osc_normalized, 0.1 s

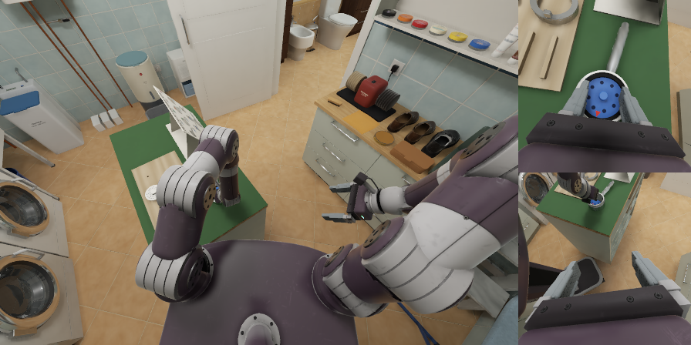R 291 -214 291, 27 63 -73, 94 -34 5, 94. L 440 221 48, 50 40 -76, 61 -79 -1, 55. Base. Camera 13 3 871, 55 3 -83, 6 -100 0

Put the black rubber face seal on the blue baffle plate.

[0.000, 0.000, 0.000, 0.000, 0.000, 0.000, -1.00, 0.001, 0.000, 0.003, 0.000, 0.000, 0.000, 0.04, 0.000, 0.000, 0.000]
